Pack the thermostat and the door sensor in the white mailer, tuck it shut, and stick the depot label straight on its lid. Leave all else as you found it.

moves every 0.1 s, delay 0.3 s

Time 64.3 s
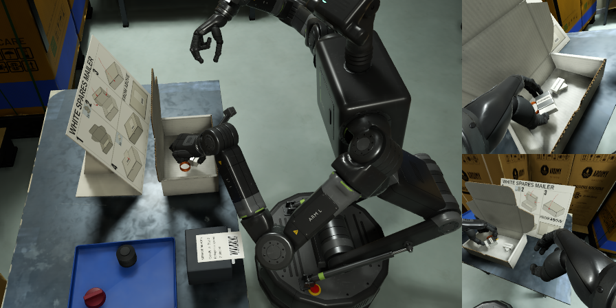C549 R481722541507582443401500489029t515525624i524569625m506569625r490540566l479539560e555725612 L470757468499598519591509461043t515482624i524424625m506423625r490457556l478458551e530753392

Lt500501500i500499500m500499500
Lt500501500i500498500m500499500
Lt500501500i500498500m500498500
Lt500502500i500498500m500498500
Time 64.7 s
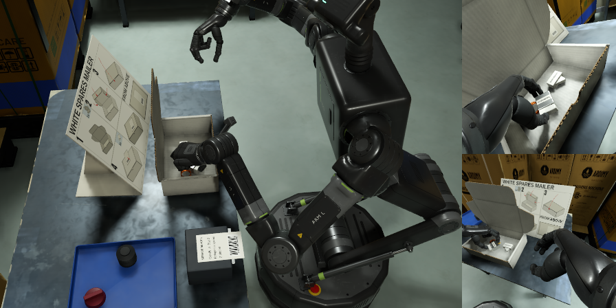C549 R481722541507582443401500489029t515525624i524569625m506569625r490540566l479539560e555725612 L470764468499598519591509460044t515482624i524423625m507423625r490457556l478458551e533755391

Lt500506500i500495500m500494500r500501501l500501501
Lt500507500i500494500m500494500r500501502
Lr500502506l501502505
Lr500501504l500501503
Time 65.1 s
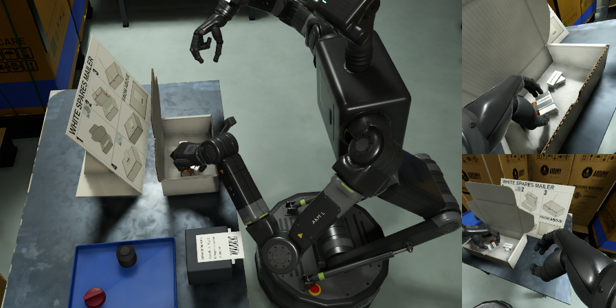C549 R481722541507582443401500489029t515525624i524569625m506569625r490540566l479539560e555725612 L470764468499598519591509460048t515484624i524421626m507421625r490457556l478458551e533755391

Lr500503505l501501506
Lr500501505
Ll501501504
Lr500499503l500500502
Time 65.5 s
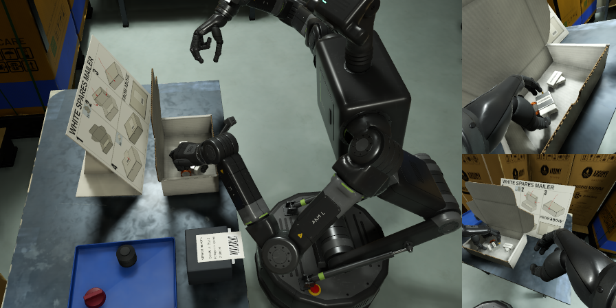C549 R481722541507582443401500489029t515525624i524569625m506569625r490540566l479539560e555725612 L470764468499598519591509460060t515491624i524416626m507415625r490459560l478460555e533755391

hold
hold
R501496499 L501496500
R502489499500500501500e502491500 L501489500e502491502
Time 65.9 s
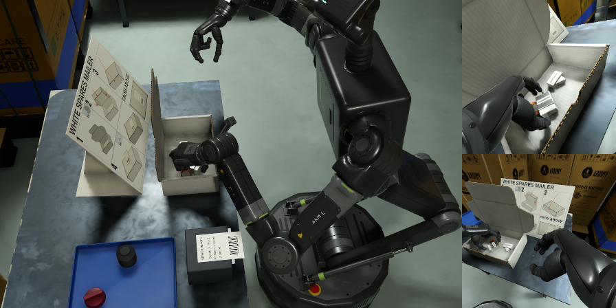C549 R481722541507582443401500489029t515525624i524569625m506569625r490540566l479539560e555725612 L470764468499598519591509460061t515491624i524415626m507415625r490460565l479461559e533755391

R502480499e504482500 L501480499500500501500e506482504
R503474499e504473501 L502473499e508477505
R502472499e503468502 L502472499e506477506
R501474499e503469502 L500475499e505477505
R500477499e504472502 L500479499e506478504
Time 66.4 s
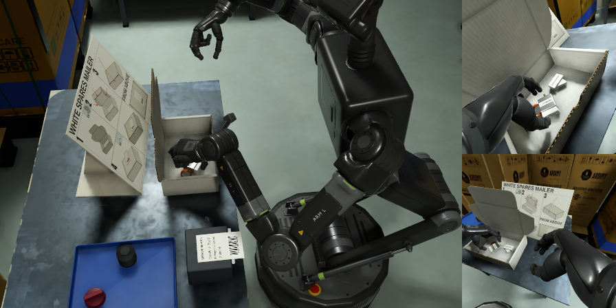C549 R481717541506582442401499489029t515525624i524569625m506569625r490540566l479539560e556721612 L470759468498598519591509460061t515491624i524415626m507415625r490460566l478461560e534751392

R500480499e504474501 L500481499e506479504
R500479499e504473501 L500480499e506479504
R500480499e504473501 L501481499e506480505
R500486499e505477501 L501486499e508482505
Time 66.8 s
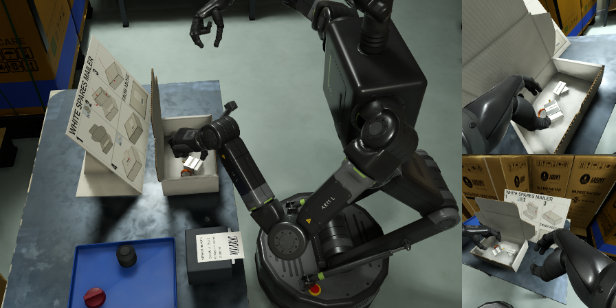C549 R482706541506582442401499489029t515525624i524569625m506569625r490540566l479539560e557707613 L470749468498598519591509460061t515491624i524415626m507415625r490460566l478461560e536741395

R499494499e504486500 Le507491504
R500499499500500499500 L500500500
L500501500500500499500
hold
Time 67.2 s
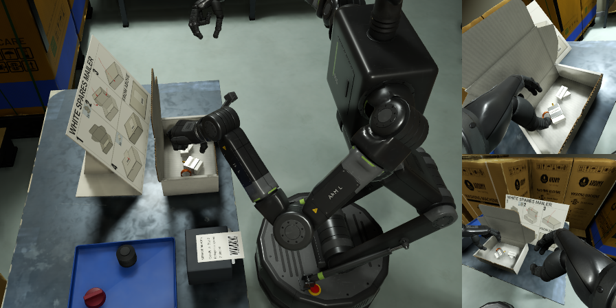C549 R481699541506582442401499489029t515525624i524569625m506569625r490540566l479539560e559696613 L470741468498598519591509460061t515491624i524415626m507415625r490460566l478461560e539733396

hold
L501498499
R501498498
R502497496498500499500
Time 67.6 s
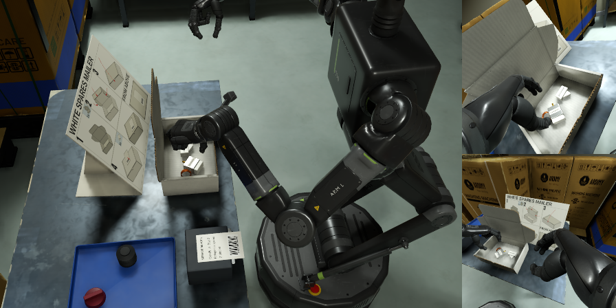C549 R481699541507581442401500489029t515525624i524569625m506569625r490540566l479539560e560695613 L470742468499598519591508460061t515491624i524415626m507415625r490460566l478461560e540732397

R503496492495500498500
R504495488491500496500e499501499 L501499499
R506493484488500494500
R508491482486500492500e500501500
R509489479483500490500e500500500
